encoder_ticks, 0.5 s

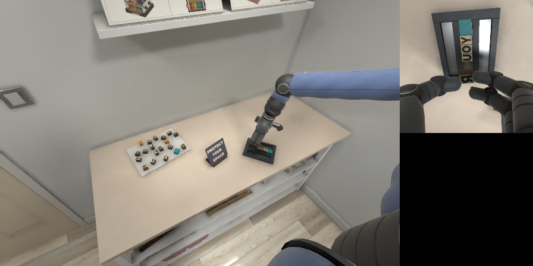R joints 95 71 -116 104 -60 -4 -10, 684 -546 83, 14 7 -99, -66 75 -4, 15, tips 0 -21 159, 15 19 161, -15 16 159. Torso joints 793. Camera 133 -36 812, 67 -23 -70, -32 -95 0
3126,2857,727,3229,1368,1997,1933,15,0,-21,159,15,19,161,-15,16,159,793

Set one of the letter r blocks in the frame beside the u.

3102,2855,720,3218,1399,1987,1916,1,0,-17,156,15,15,159,-15,16,159,792
